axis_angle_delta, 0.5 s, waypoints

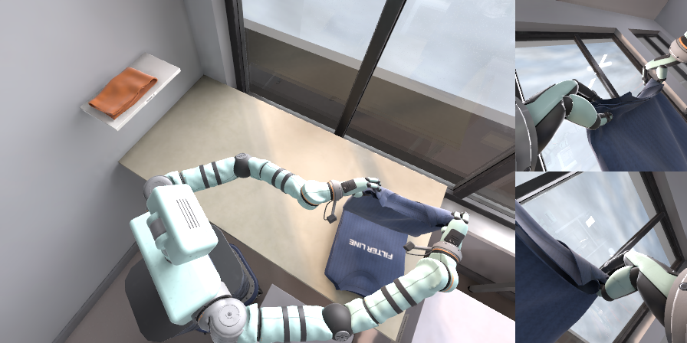R 791 -369 392, 77 20 -61, 57 23 79, 4, tips 14 32 103, 19 47 105, 3 48 105. L 660 -181 401, 73 -44 -52, -55 8 -83, 4, tips 14 -31 104, 17 -48 105, 3 -47 105. Base. Camera 205 -256 1151, 22 40 -89, 84 -55 -3

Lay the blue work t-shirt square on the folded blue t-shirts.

right position: 0.2 0.1 -2.3; rotation: -0.68 0.73 -0.01 0.2; gripper: 0.0; thumb: 0.0 1.3 -0.5; index: -0.2 -0.9 -0.3; middle: 0.0 -0.4 -0.2
left position: 0.1 0.0 -2.1; rotation: -0.47 0.85 -0.25 0.2; gripper: 0.0; thumb: 0.0 -1.4 -0.5; index: 0.0 1.0 -0.4; middle: 0.0 0.4 -0.2
